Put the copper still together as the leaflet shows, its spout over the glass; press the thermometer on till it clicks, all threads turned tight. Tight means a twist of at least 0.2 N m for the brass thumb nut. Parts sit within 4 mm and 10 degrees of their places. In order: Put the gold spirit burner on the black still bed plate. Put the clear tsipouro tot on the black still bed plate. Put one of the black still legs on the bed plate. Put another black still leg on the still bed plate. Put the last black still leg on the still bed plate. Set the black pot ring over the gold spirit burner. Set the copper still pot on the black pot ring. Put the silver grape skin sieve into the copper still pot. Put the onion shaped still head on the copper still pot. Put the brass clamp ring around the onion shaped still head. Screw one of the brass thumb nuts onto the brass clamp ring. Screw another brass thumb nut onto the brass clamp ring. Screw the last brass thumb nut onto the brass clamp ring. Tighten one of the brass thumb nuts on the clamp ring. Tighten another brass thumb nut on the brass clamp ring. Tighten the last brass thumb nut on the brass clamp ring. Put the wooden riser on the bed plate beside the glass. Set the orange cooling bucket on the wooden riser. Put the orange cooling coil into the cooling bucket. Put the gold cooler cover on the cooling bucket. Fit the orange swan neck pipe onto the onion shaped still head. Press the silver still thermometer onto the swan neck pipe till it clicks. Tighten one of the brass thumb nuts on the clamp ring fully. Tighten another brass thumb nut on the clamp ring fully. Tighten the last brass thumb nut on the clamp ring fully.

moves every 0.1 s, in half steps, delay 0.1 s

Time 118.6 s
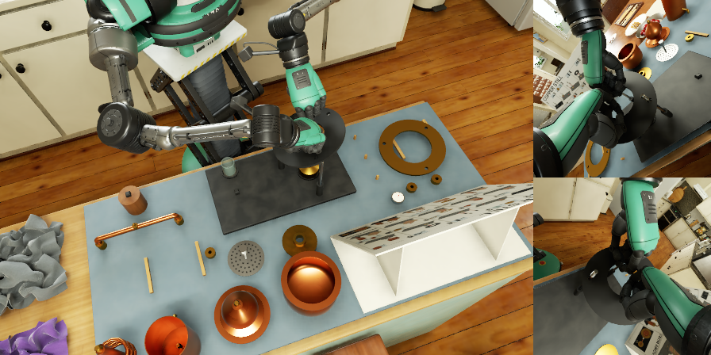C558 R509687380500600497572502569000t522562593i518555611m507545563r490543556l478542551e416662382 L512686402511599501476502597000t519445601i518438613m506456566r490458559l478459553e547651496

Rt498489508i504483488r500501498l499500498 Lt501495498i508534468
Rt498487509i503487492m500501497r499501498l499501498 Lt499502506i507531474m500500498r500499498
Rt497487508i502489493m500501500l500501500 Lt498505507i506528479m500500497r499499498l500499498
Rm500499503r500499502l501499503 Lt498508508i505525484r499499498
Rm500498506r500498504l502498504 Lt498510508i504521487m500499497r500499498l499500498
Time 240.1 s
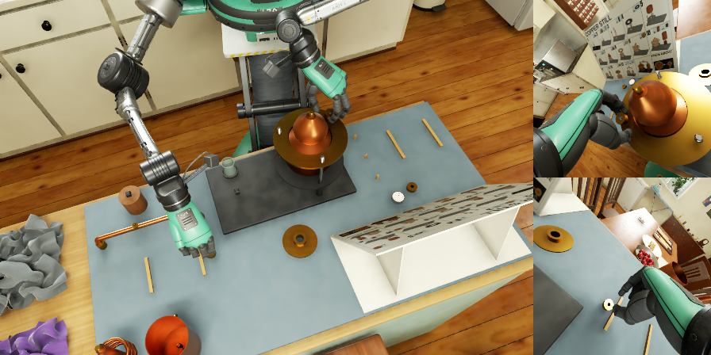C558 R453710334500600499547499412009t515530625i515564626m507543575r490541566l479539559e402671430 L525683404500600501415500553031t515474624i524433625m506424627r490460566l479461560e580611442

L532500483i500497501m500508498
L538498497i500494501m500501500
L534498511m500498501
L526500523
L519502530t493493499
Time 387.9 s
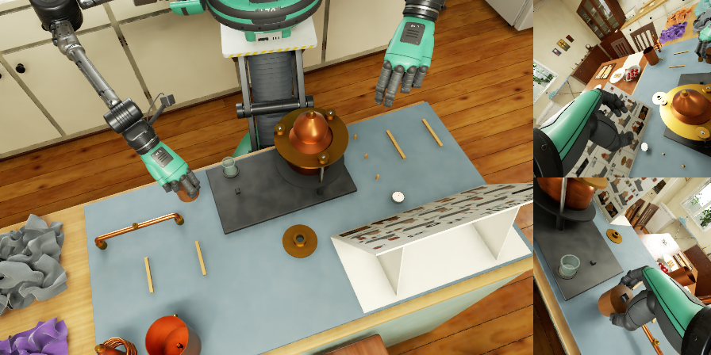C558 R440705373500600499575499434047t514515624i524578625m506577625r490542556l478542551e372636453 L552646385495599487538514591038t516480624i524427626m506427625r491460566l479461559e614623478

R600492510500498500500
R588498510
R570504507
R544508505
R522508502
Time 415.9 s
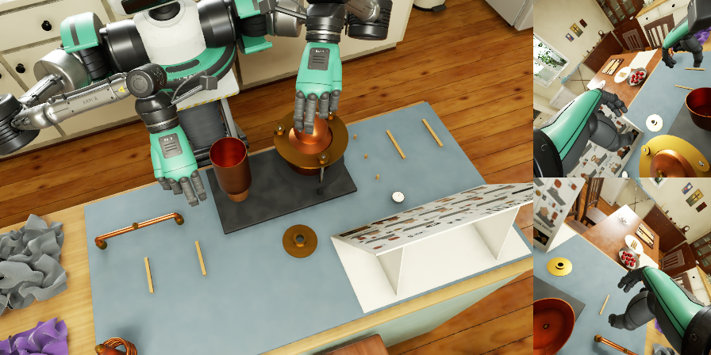C558 R454667348501600500531500405049t515513625i523577626m506576626r490540566l479539559e363643373 L512646371497599486518514597038t516480624i524427626m506427625r491460566l479461559e554657454

R448498409t501511498i500492499m500492498r500500499l500500499
R448498409t500500499i500498500m500498500l500500501
R448500409t499500500l500500501
R448500409498502500500t499498501i500503500l500500501e484508504
R450502411e492506502
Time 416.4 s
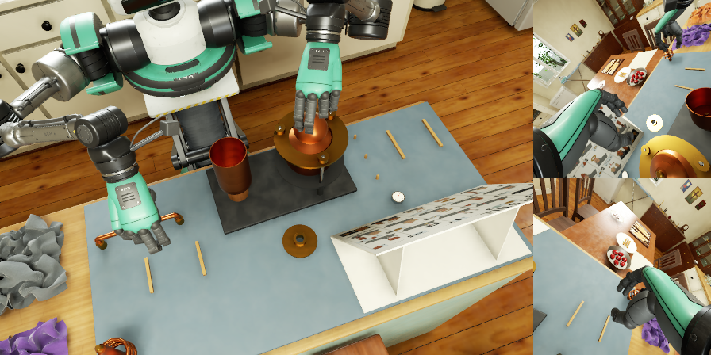C558 R439667322501600500531500405035t515521624i524571626m506571625r490540566l479539560e355648374 L512646371497599486518514597038t516480624i524427626m506427625r491460566l479461559e554657454

R450506411e498504500
R450512411
R450520413
R452526415
R454526415
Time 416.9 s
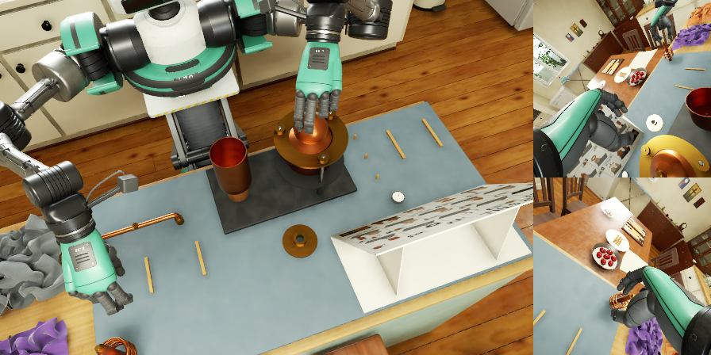C558 R425669298501600500531499405035t515521625i524572625m506572625r490540566l479539560e356649374 L512646371497599486518514597038t516480624i524427626m506427625r491460566l479461559e554656454

R456526421
R461522431
R473516449
R485508470
R494502486
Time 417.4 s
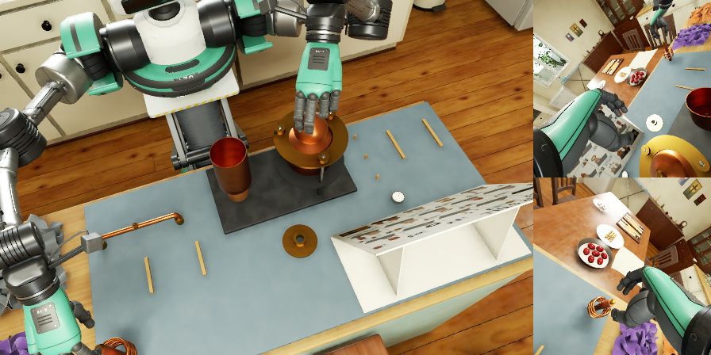C558 R413676278501600500530500405035t515521625i524572625m506572625r490540566l479539560e364652371 L512646371497599486518514597038t516480624i524427626m506427625r491460566l479461559e554656454

Rr500500501
hold
R502500502500502500500
hold
hold
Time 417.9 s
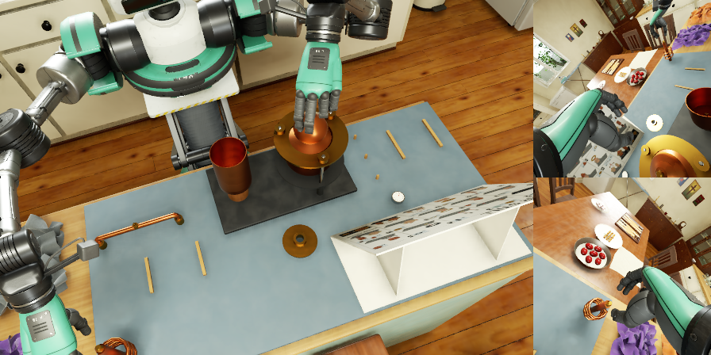C558 R413677276501600499530499405036t515521625i524572625m506572625r490540566l479539560e365652371 L512646371497599486518514597038t516480624i524427626m506427625r491460566l479461559e554656454

R500502500500506500500
R500504500500514500500
R500508502500524500500
R500510502500530500500
R500512502500534500500
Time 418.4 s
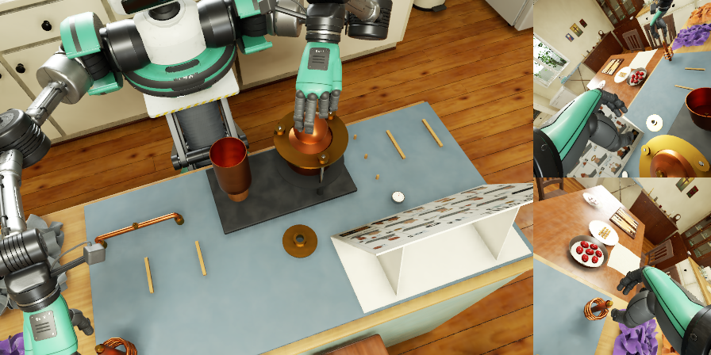C558 R413678276501600499520499402036t515521625i524572625m506572625r490540566l479539560e365652371 L512646371497599486518514597038t516480624i524427626m506427625r491460566l479461559e554656454

R502512502502536500500e514488500
R502512502502536500500e518490498
R500512500500534500500
R500528502500526502500
R500536500500516500500
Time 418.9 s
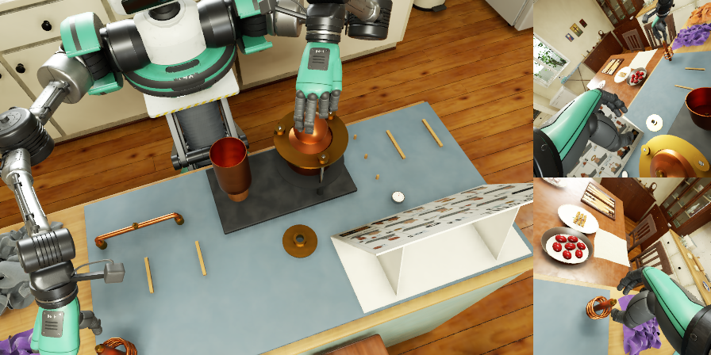C558 R413682277501600500487500401036t515521625i524572625m506572625r490540566l479539560e368651370 L512646371497599486518514597038t516480624i524427626m506427625r491460566l479461559e554657454

R500546500500508500500
R500544502
R498532502
R500516500
R502506500
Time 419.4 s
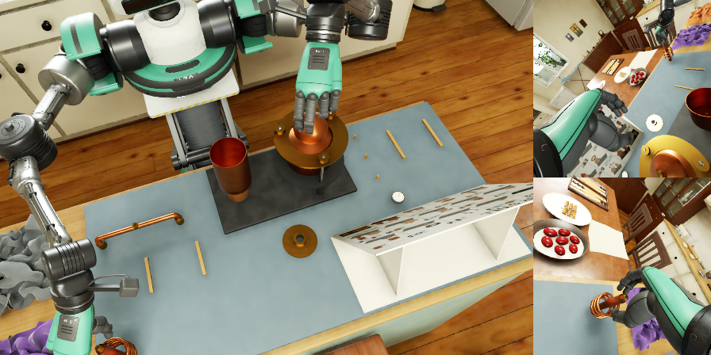C558 R413692277501600500479500402036t515521625i524572625m506572625r490540566l479539560e368656370 L512646371497599486518514597038t516480624i524427626m506427625r491460566l479461559e554657454

hold
hold
Rt500506500i500496500m500495500
hold
Rt500506500i500496500m500495500
Rt500506500i500495500m500494500
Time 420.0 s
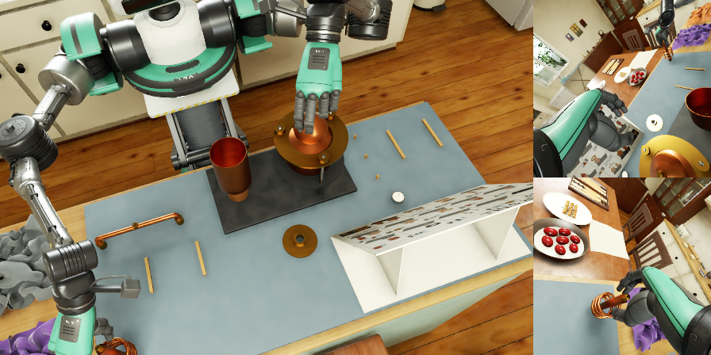C558 R413693277501600500479500402028t515525625i524570625m506568626r490540566l479539560e368656370 L512646371497599486518514597038t516480624i524427626m506427625r491460566l479461559e554657454

Rt500505500m500495500
Rt500505500i500495500m500494500
Rt500505500i500495500m500494500
Rt500505500i500495500m500494500
Rt500501499i500495500m500499499
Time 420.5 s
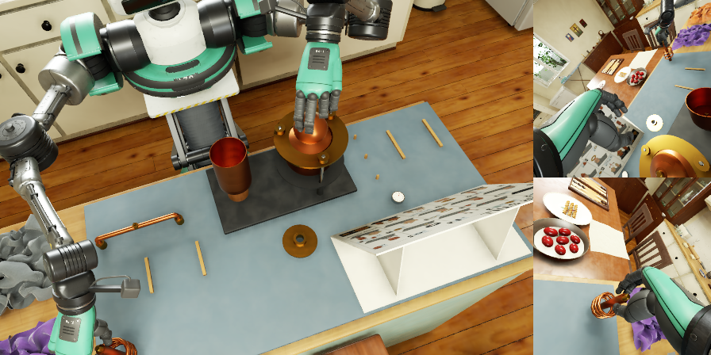C558 R413693277501600500479500402014t515532625i524563625m506561626r490540566l479539560e368656370 L512646371497599486518514597038t516480624i524427626m506427625r491460566l479461559e554657454

Rt500500499i500495500
Ri500497500m500500499
Rt501510498i500498499m500495499r500500499l500500499
Rt501516496i499497498m500493498r500500497l501500497
Rt501516496i499496498m500493498
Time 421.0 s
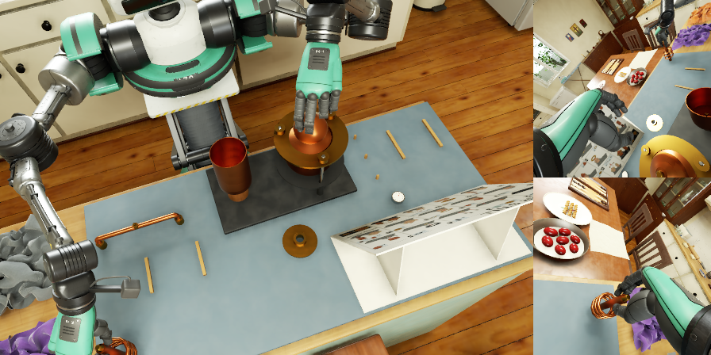C558 R413693277501600500479500402012t515532625i524558626m506560625r490540566l479539560e368656370 L512646371497599486518514597038t516480624i524427626m506427625r491460566l479461559e554657454

Rt501514496m500492497r500500497
Ri499494498r500500497l501500497
Rr500500497
Rr500500497
Rt501514495m499491496r500500497l500500498
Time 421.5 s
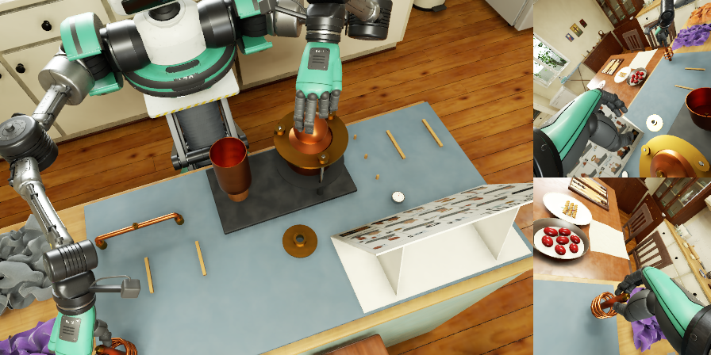C558 R413693277501600500479500402010t516535625i524559625m507560626r490540561l480539555e368656370 L512646371497599486518514597038t516480624i524427626m506427625r491460566l479461559e554657454

R500496500i498493498l500500498
R500488502t501515495r500501497
R504472508500496500500l500501498
R508456518500492500500t501517494i499492497m500490496
R517444534500486500500t501518494r499501499
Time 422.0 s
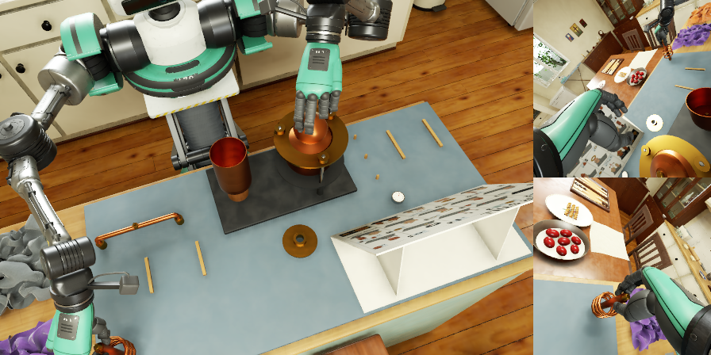C558 R414689278500600500481500402009t516535624i523559625m506559626r491540557l479540552e367655370 L512646371497599487518514597038t516480624i524427626m506427625r491460566l479461559e554657454

R529436553500478500500l500501499e472472509
R535432565500472500500r499501499
R539432573500468500500
R542434577502466500500
R544434577502466500500r500502499l500501500
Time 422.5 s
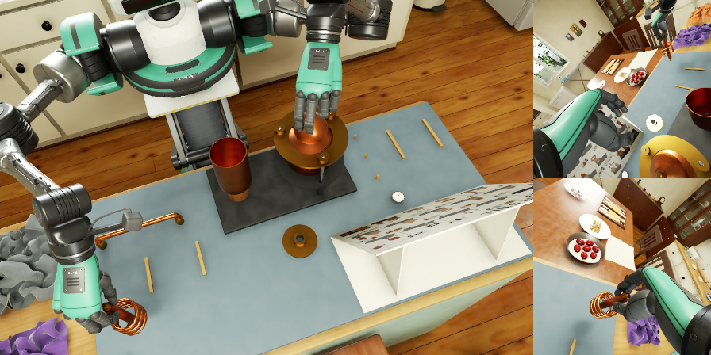C558 R423672293500600499505499400009t516535624i524559625m507559626r490541556l478541551e360649373 L512646371497599486518514597038t516480624i524427626m506427625r491460566l479461559e554657454

R542434577502466498500
R542434579502466498500
R542432577500466500500e496474510
R542434577500466500500e504468508
R544434577502466500500
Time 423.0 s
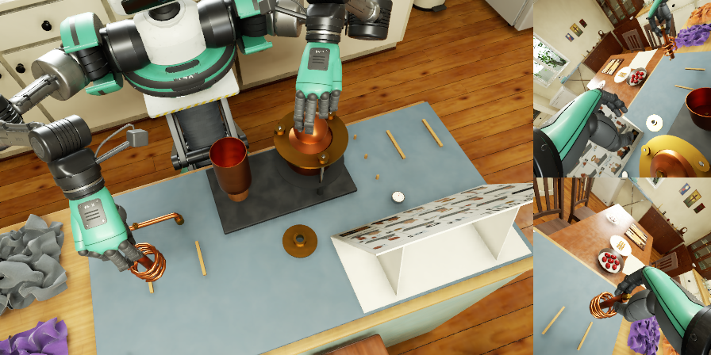C558 R434655314501600499536499407009t516535624i524559625m507559626r490543556l478542551e357644375 L512646371497599486518514597038t516480624i524427626m506427625r491460566l479461559e554657454

R544436577502466500500
R542438577500466500500
R542446581500466500500
R546458583502466498500
R548474587502466498500
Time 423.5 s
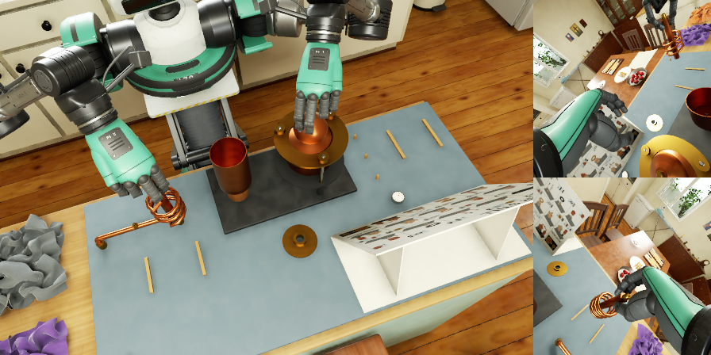C558 R446639336501600499564499423009t516535624i524559625m507559626r490543556l478542551e361637376 L512646371497599486518514597038t516480624i524427626m506427625r491460566l479461559e554657454

R548486589500466500500
R550494591500466500500e518490500
R552498591502468500500
R552498593502468500500
R546500587500470500500
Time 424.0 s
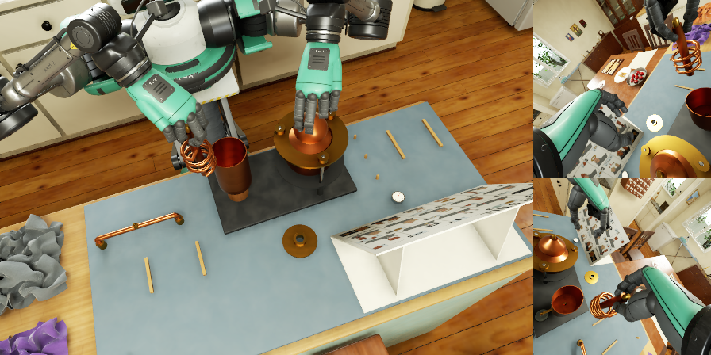C558 R460637361501600500585499447009t516535624i524559625m507559626r490543556l478542551e367635376 L512646371497599486518514597038t516480624i524427626m506427625r491460566l479461559e554656454

R541506573500474500500
R529512553502480498500
R515512530502488498500
R506508514
R502502504500498500500
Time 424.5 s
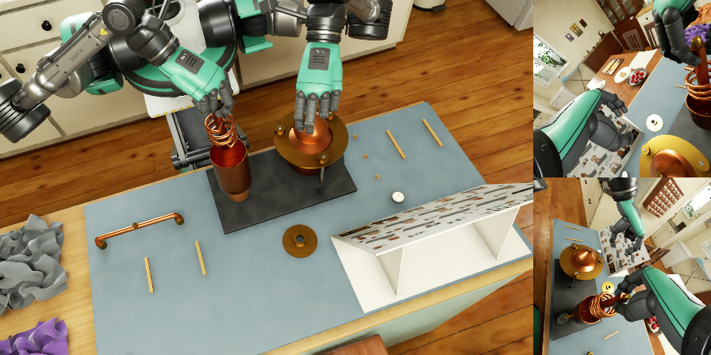C558 R469639376501600500593499464009t516535624i524559625m507560626r490543556l478542551e373635375 L512646371497599486518514597038t516480624i524427626m506427625r491460566l479461559e554656454

hold
R500498500t501517494i498492497m499489495
hold
hold
R498502498
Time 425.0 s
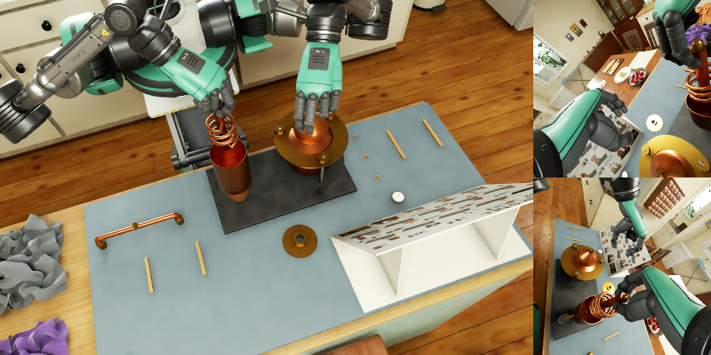C558 R469639376501600500594499465009t516535624i524559625m506559626r490543556l478542551e373635374 L512646371497599486518514597038t516480624i524427626m506427625r491460566l479461559e554656454

R500508498
R502522498
R502536496e486514496
R500546498
R498550500
